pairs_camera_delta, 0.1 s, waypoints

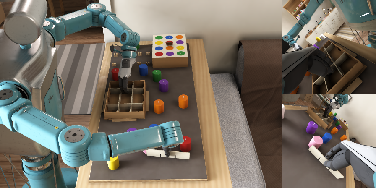R 95 206 1264, 6 78 62, 8 -63 78, 0, tips 15 40 124, 24 54 125, 6 53 125. L -70 -23 1569, 5 83 55, 14 -55 82, 0, tips 14 -40 124, 23 -54 125, 6 -52 126. Base. Camera 997, -6 -78 -62

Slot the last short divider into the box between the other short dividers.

R: position x=-4 y=-45 z=-31 rotation rx=+0.1 ry=+0.1 rz=-0.2 thumb thumb_x=+1 thumb_y=+9 thumb_z=-3 index index_x=-1 index_y=-5 index_z=-2 middle middle_x=+0 middle_y=-4 middle_z=-2 | L: position x=+0 y=+0 z=+0 grip=+2 thumb thumb_x=+0 thumb_y=+3 thumb_z=+0 index index_x=+0 index_y=-2 index_z=+0 middle middle_x=+0 middle_y=-2 middle_z=+0 | base forward=+0 left=+0 turn_left=+0.0
